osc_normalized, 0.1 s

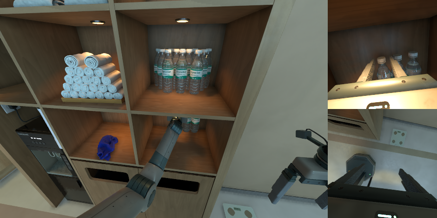R 383 -385 1073, 0 0 -100, 0 -100 0, 128. L 957 -32 1082, 99 -13 2, -13 -99 0, 53. Base. Head 6 29. Camera 147 6 1507, 87 9 -48, 10 -99 0

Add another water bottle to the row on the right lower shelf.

[0.000, 0.000, 0.000, 0.000, 0.000, 0.000, -1.00, -0.145, -0.015, 0.014, -0.005, 0.008, -0.035, 0.18, 0.000, 0.000, 0.000, 0.000, 0.000]
